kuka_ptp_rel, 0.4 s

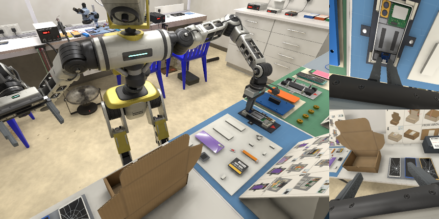R joints -30 35 74 143 -82 85 -20, 287 -357 250, 78 36 -52, 45 -89 5, 110. L joints 48 102 -75 106 -89 62 16, 277 517 38, 1 0 -100, 19 -98 0, 14. Torso joints 372. Base. Camera 766 -195 609, -71 33 -62, 42 91 0

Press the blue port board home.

L: PTP_REL {A1 0.03, A2 -0.09, A3 0.14, A4 -0.10, A5 0.03, A6 0.20, A7 0.00}
L: GRIP(0.4)
